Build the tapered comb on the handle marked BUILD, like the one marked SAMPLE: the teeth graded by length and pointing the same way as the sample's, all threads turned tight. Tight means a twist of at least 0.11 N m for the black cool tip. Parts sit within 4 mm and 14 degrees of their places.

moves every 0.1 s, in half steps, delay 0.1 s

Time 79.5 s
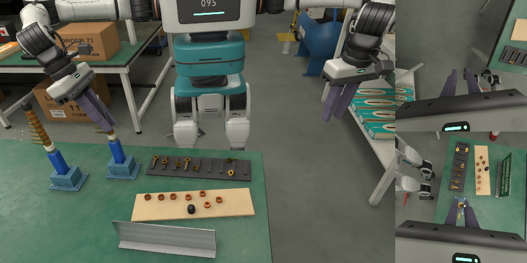C538 R430602391539592495488500401021e373537463 L585605395497599510402500478026e627541452

hold
R497498500
R487492501
R474482501
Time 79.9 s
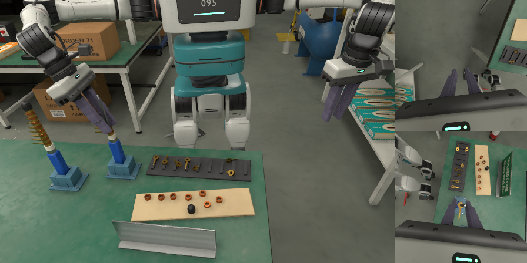C538 R429601391539592495488500401028e372537463 L585605395497599510402500478026e627541452

R454468491
R444458474500504500500
R463454446500514500500e516478472
R493456421500524500500e528470451
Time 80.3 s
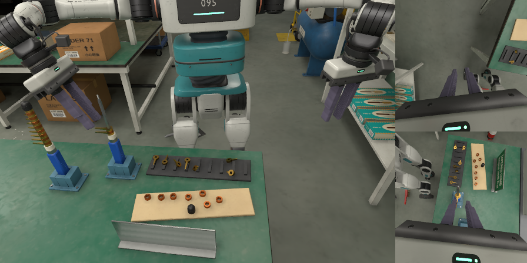C538 R419593385540592493483500401028e373535462 L585605395497599510402500478026e627541452

R521466417500532500500
R541480423500536500500
R556494437499536502500
R568504448499536502500
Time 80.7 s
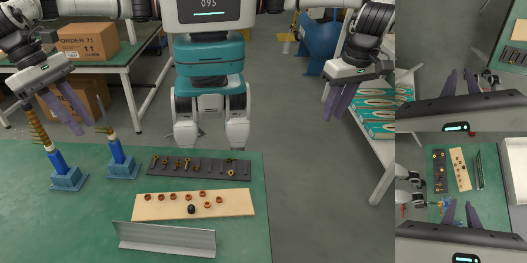C538 R427588368536592484459500409028e381531451 L585605395497599510402500478026e627541452

R575514458500538500500
R577522469498538499500
R576530481497536500500
R577534489499536502500e529484474
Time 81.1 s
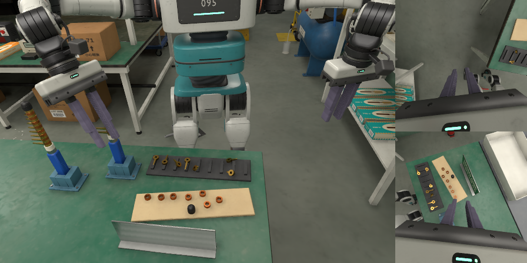C538 R444593361530592474435500424028e387529444 L585605395497599510402500478026e627541452

R577540497500538500500e533482472
R573544501498538499500e533488472
R570548506500538497500e537492470
R566550511501538498500e545492466
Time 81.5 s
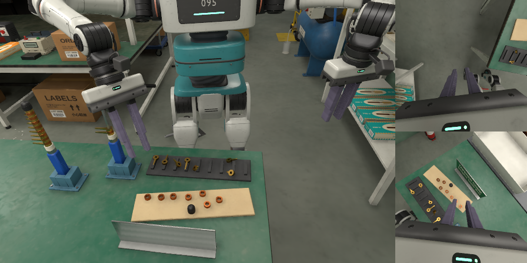C538 R461602362522592467416500445028e395526437 L585605395497599510402500478026e627541452

R562554513500536500500e552494463
R559560514498536499500
R559568514498536499500
R557572514500532500500
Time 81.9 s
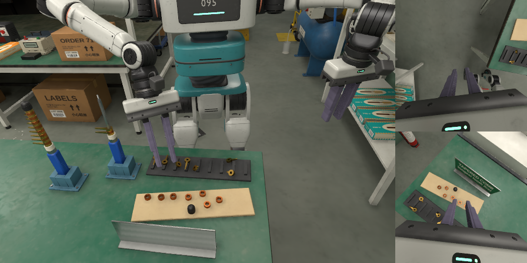C538 R474616365512592462405500470028e408526428 L585605395497599510402500478026e627541452

R544570507501520498500
R527562500501510498500
R512540497
R505518496
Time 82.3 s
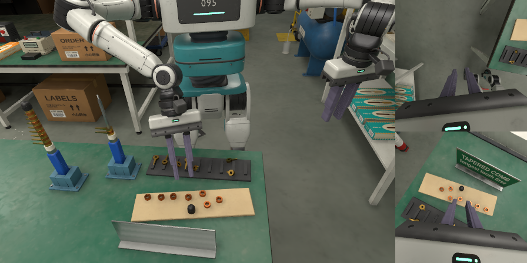C538 R481629365508592461402500480028e417533423 L585605395497599510402500478026e627541452

R502504497
hold
hold
R502508494
R503518485
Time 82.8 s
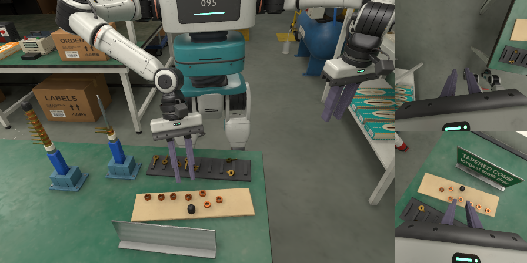C538 R481629365508592461402500480028e417534423 L585605395497599510402500478026e627541452

R505532476e521516491
R506542472
R504544481
R501538491
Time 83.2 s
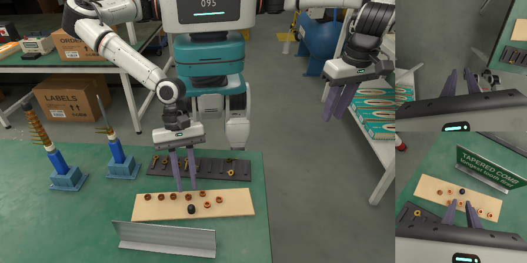C538 R483637360508592462402500480028e422539421 L585605395497599510402500478026e627541452

R500528497
R500520500
R501510498
hold
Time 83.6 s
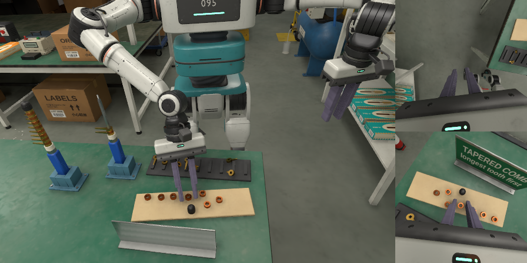C538 R483643359508592461402500480028e423542420 L585605395497599510402500478026e627541452

hold
R499500502500500500489
hold
R500500500
hold
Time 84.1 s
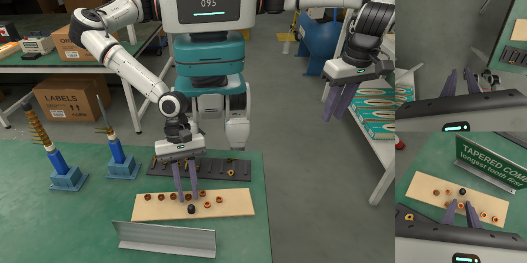C538 R483643359508592461402500480018e423542420 L585605395497599510402500478026e627541452

hold
hold
R500496500
R500482500
R499462502
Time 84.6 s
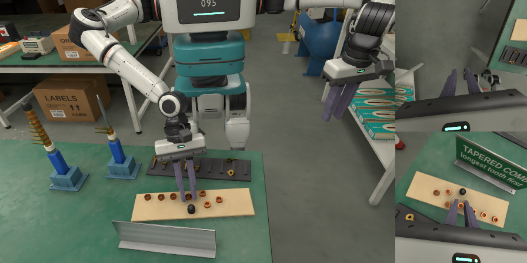C538 R483642359508592461402500480018e423542420 L585605395497599510402500478026e627541452

R492432504
R484410508
R475400514e461436523
R467398518e456436530
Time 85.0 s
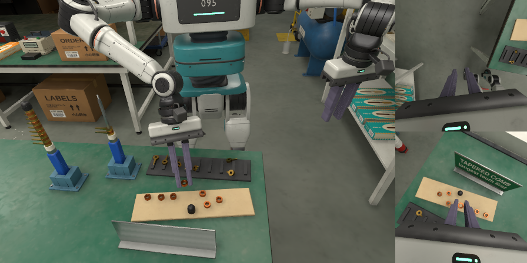C538 R480623361508592461402500479018e416531424 L585605395497599510402500478026e627541452

R459402522e448444537
R453406527e444452543
R449408529e442456549
R444412533
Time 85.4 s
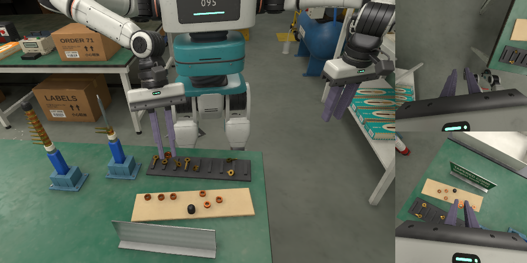C538 R470602367509592461402500479018e404519433 L585605395497599510402500478026e627541452

R438418534
R434420536
R429426540
R427430543
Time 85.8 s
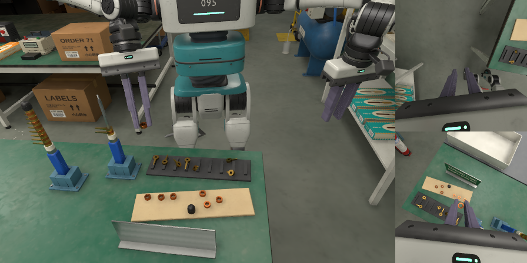C538 R455584375509592461402500479018e390515447 L585605395497599510402500478026e627541452

R421438544e445500571
R418446544e447508573
R418462544e449522569
R425478542
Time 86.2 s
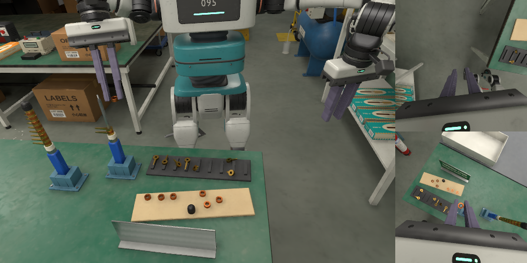C538 R438572385509591461402500479018e378518463 L585605395497599510402500478026e627541452

R443494530
R464500518
R483502510
R492502504
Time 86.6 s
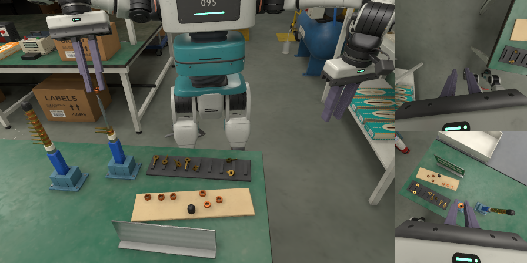C538 R429571389509592461402500479018e373523470 L585605395497599510402500478026e627541452

hold
hold
hold
R498510499
R498518499
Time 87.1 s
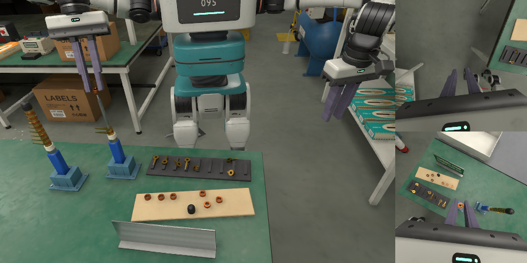C538 R429572390508592461402500479018e373523470 L585605395497599510402500478026e627541452

R500524500
R500526500
R500534500
R500544500
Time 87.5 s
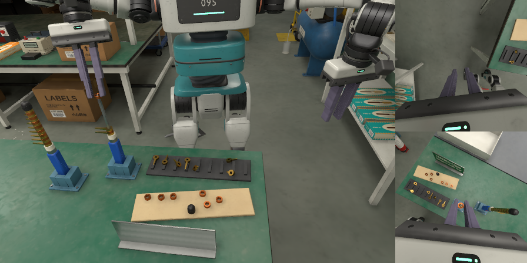C538 R429577389508592461402500479018e372525470 L585605395497599510402500478026e627541452

R500556500
R500568500
R500572500e496514502
R500566500
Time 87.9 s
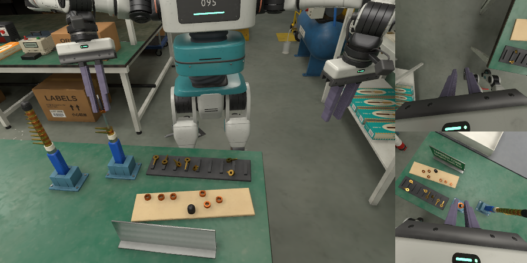C538 R429591389508592461402500480018e371529470 L585605395497599510402500478026e627541452

R500548500
R499532502500500500510
R499516502
hold
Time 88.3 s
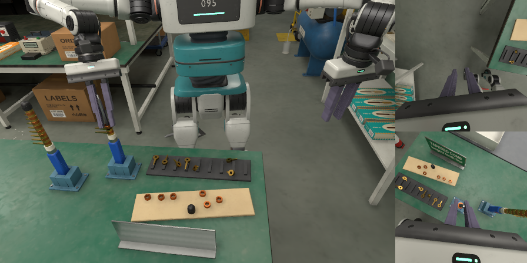C538 R429600390508592461402500479018e371531469 L585605395497599510402500478026e627541452

hold
hold
hold
R502498501
R499492512
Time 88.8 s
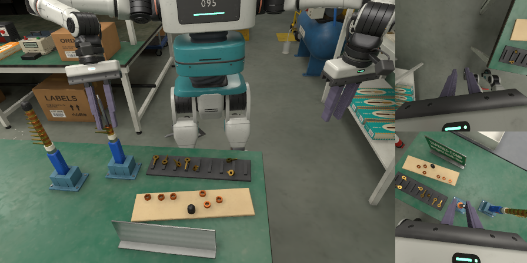C538 R429600390508592461402500479028e371531469 L585605395497599510402500478026e627541452

R497484525
R503474547
R520474561500502500500
R553488546500508500500
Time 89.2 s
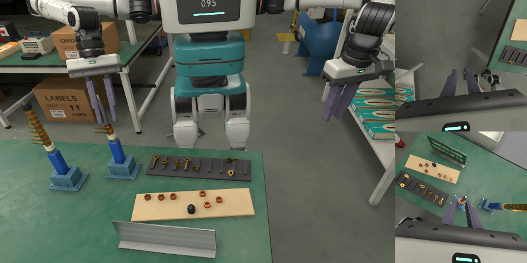C538 R429596397508592461402500480028e369533476 L585605395497599510402500478026e627541452

R586508521500514500497e534446430
R600522506500516500500e560432398
R602528500500516500500
R599534500501516498500
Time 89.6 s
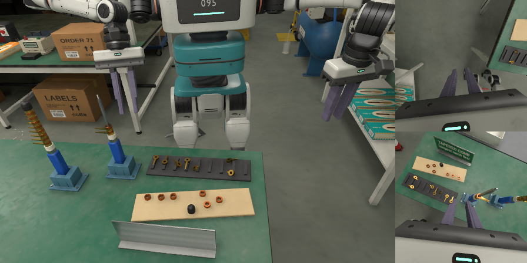C538 R448598402503592460401499490028e381521456 L585605395497599510402500478026e627541452

R596538501500518497500
R594546504500518497500e602490404
R588554505500518497500e608506413
R578566502500516497500e601524426
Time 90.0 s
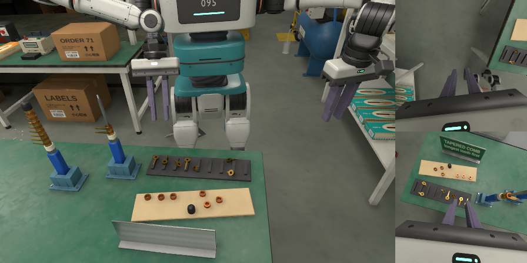C538 R469608402498592460400499503025e404519434 L585605395498599510402500478026e627541452

R566574498500516497500
R541572491
R519564487500504500500
R505540489
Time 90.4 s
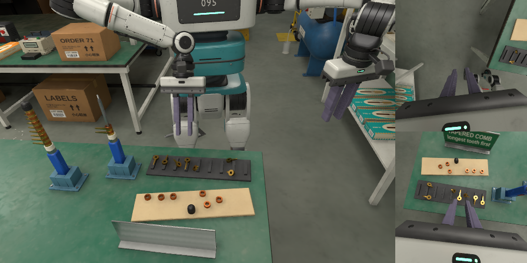C538 R481623401494592461401500513025e418528423 L585605395497599510402500478026e627541452

R502518494
hold
hold
hold
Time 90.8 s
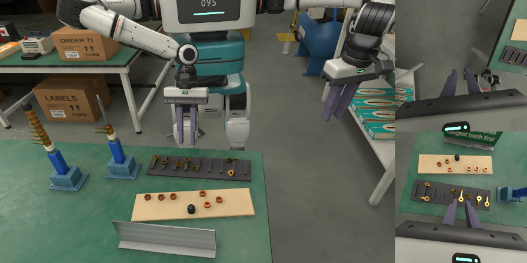C538 R481627400494592461401500513025e419530423 L585605395497599510402500478026e627541452

hold
R499508492
R496518482
R495532476e505514496
R496542475
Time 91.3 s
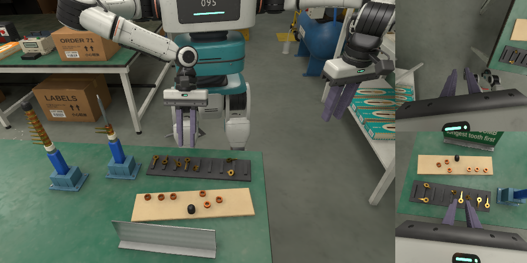C538 R480630398494592461401500513025e419532422 L585605395497599510402500478026e627541452

R499542482
R500538490
R501530496
R500522500
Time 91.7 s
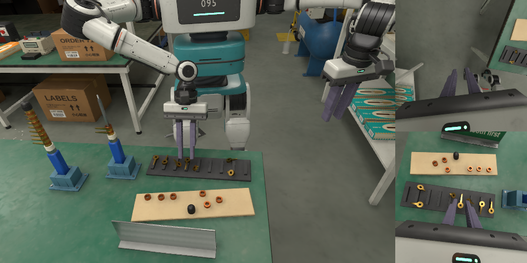C538 R480639394494592461401499513025e421538421 L585605395497599510402500478026e627541452

hold
hold
hold
R500500500500500500491
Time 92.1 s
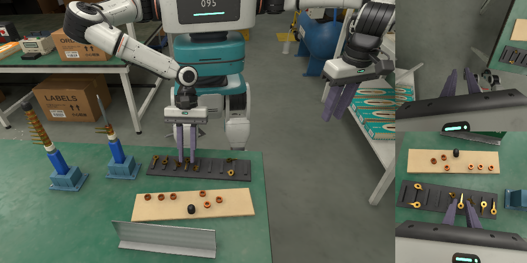C538 R480641394494592461401500513025e421538421 L585605395497599510402500478026e627541452

hold
hold
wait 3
R500492500
R500476497
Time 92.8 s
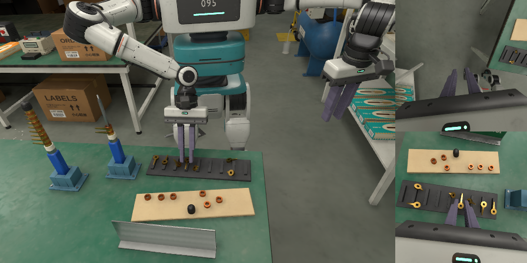C538 R480641394494592461401500513018e421538421 L585605395497599510402500478026e627541452

R494452491500504500500e492462507
R490428483500512500500
R487418483500522500500
R484424488500530500500
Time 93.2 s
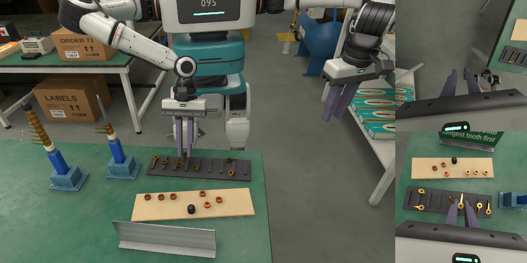C538 R479629392492592461402500520018e418529423 L585605395497599510402500478026e627541452

R481434491500536500500
R481440491500538500500
R480440493500536500500e506466509
R478440496500536500500
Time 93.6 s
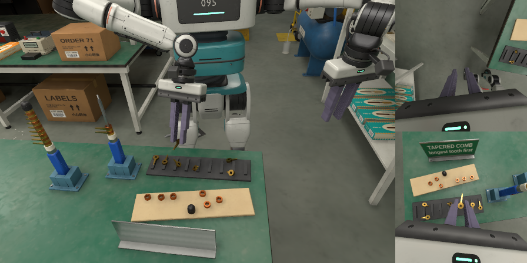C538 R475614390482592464411500545018e418522425 L585605395497599510402500478026e627541452

R475442497499536502500
R474444498499536502500
R473444500500536500500
R472444502500538500500
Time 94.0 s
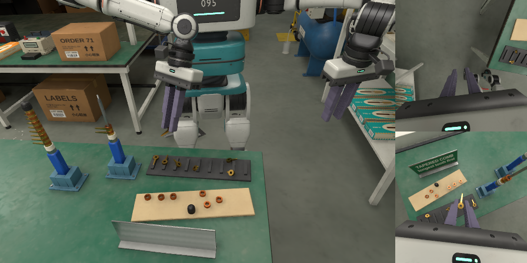C538 R469601389473592470426501568018e418516428 L585605395497599510402500478026e627541452

R470444500502538501500
R469446502502536501500
R466448502500536500500
R462450504500536500500
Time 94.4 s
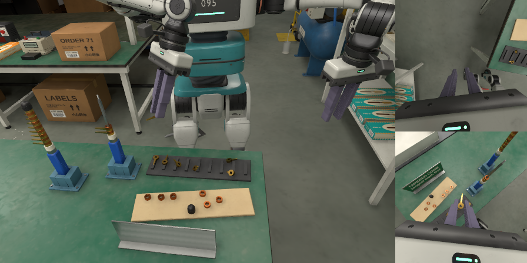C538 R463589390466592480448500586018e416512430 L585605395497599510402500478026e627541452

R459452505499536502500
R458454507499536502500e490476517
R454458506502536501500e487478518
R449462505502536501500e489474522
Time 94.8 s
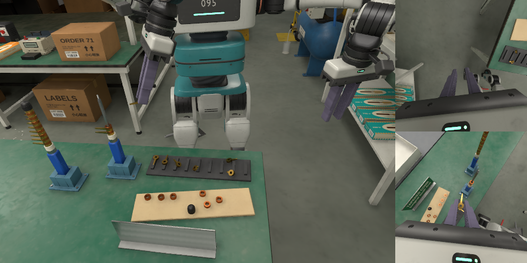C538 R454578391462592489474501597018e413507434 L585605395497599510402500478026e627541452

R446468505500536500500e487474525
R444472506500536500500e482484521
R436480503500534500500
R428490500499528502500
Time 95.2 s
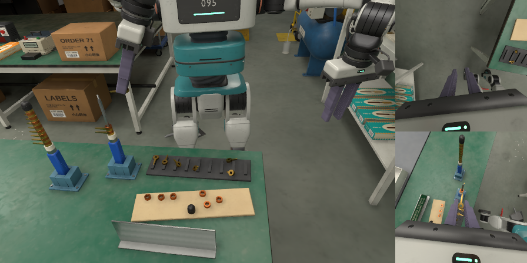C538 R441571392461592501502500600018e408504439 L585605395497599510402500478026e627541452

R435498497499518502500
R451502496502508501500
R467504498
R480504497
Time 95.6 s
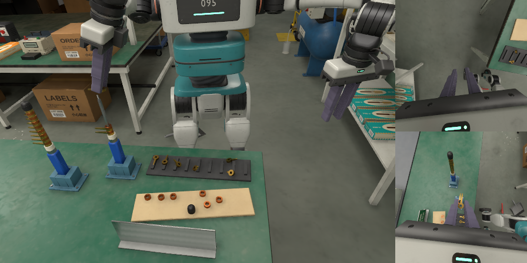C538 R429571392461592506514500599018e402506442 L585605395497599510402500478026e627541452

R488502499499500502500
R496500499
hold
hold
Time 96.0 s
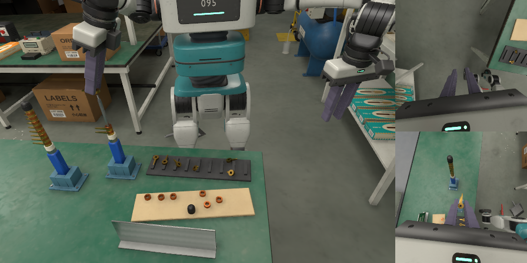C538 R426571392460592505514500599018e402506442 L585605395497599510402500478026e627541452

R500508500
R500518500
R499524502
R500526500
R500530500
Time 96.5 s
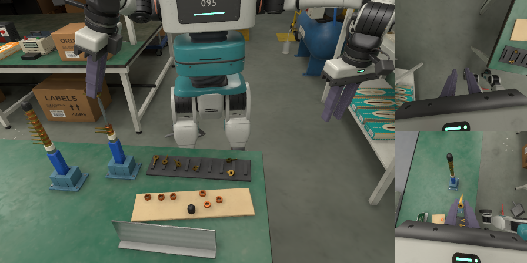C538 R426575392460592505514500599018e401508441 L585605395497599510402500478026e627541452

R500538500
R500552500
R500564500
R498568499
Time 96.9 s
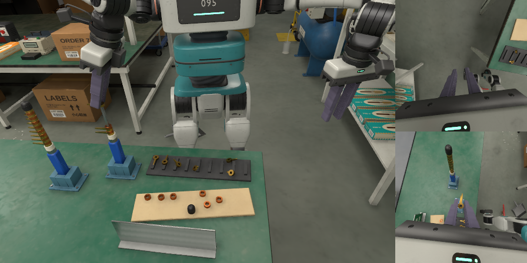C538 R426585392460592506513500599018e400512439 L585605395497599510402500478026e627541452

R500564500e498520489
R500548500e500512493
R500530500498500499510
R500514500
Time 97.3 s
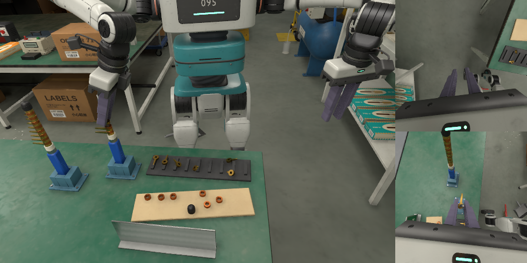C538 R426598392460592505514500599018e400516437 L585605395497599510402500478026e627541452

hold
hold
R503498500
R514490498
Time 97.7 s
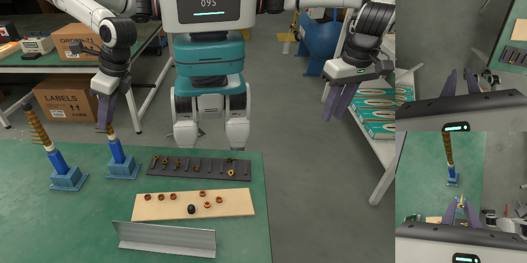C538 R426599392461592505514501599028e400516437 L585605395497599510402500478026e627541452

R529482494
R555476486502496501500
R578476478502492501500
R580486472500480500500
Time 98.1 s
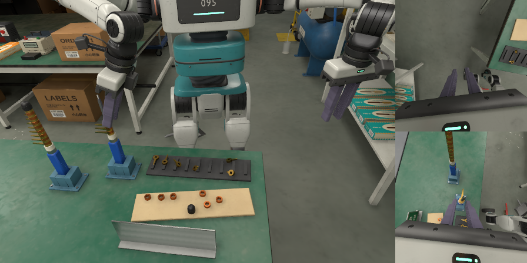C538 R435594389460592505511500599028e409514433 L585605395497599510402500478026e627541452

R571498470500468500500
R561506470498462499500
R558510471498462499500
R554514473500462500500
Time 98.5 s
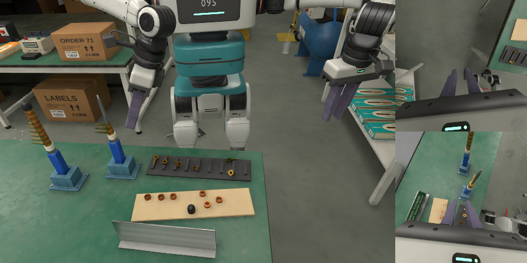C538 R451594383460592495488500599028e419514428 L585605395497599510402500478026e627541452

R555516476500462500500
R554518477498462499500
R555520479498462499500
R556524481501462498500
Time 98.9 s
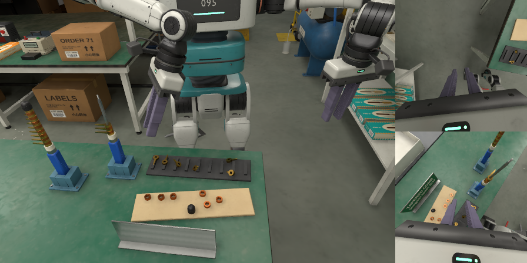C538 R463598378463592484460500592028e426517425 L585605395497599510402500478026e627541452

R555526483501462498500e529506491
R553528485498462499500e526508492
R554530487498462499500
R553534489500462500500
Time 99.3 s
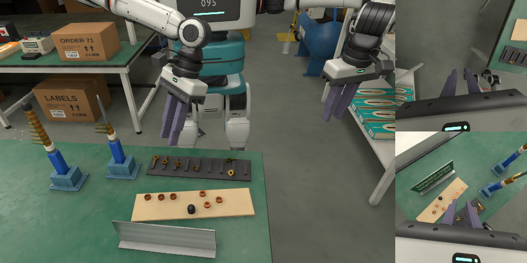C538 R475604374470592474435500576028e432519423 L585605395497599510402500478026e627541452

R551536488500462500500
R547538490498462499500
R546542491498462499500
R541548491500462500500
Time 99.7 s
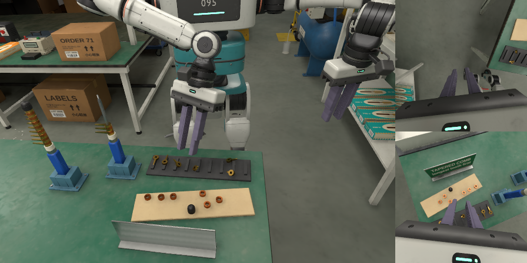C538 R486612372478592466416500554028e436524421 L585605395497599510402500478026e627541452

R538556488500464500500
R526564484501474498500
R516562482500484497500
R507542488498492499500
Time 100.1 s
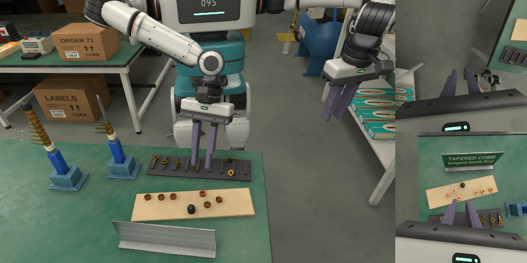C538 R493625369487592463406500533028e439533419 L585605395497599510402500478026e627541452

R502520494
R500506497
hold
hold
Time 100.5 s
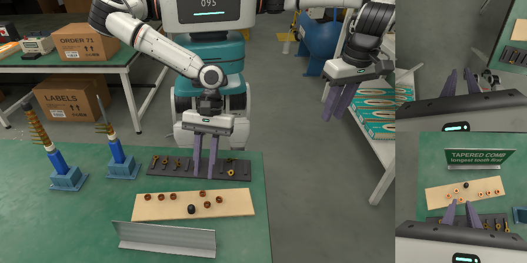C538 R494629367487592462405500531028e439535418 L585605395497599510402500478026e627541452

hold
R498508493
R495518484
R492532477
